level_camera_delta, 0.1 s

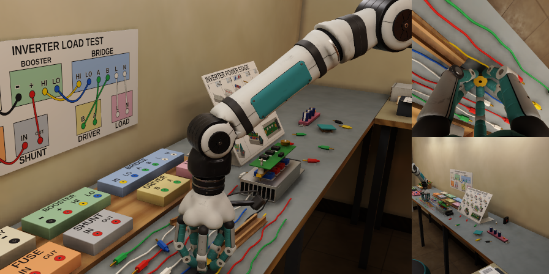R 21 501 795, 0 100 0, -68 0 -74, 22, tips 0 -19 146, 19 -6 146, 11 16 146, -11 15 146, -19 -6 146. Base. Camera 523, 1 30 95, 100 -5 0

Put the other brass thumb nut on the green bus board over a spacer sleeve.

R507470515500490500486t500505498i492502496m495493496r505494496l508503496 B500500500
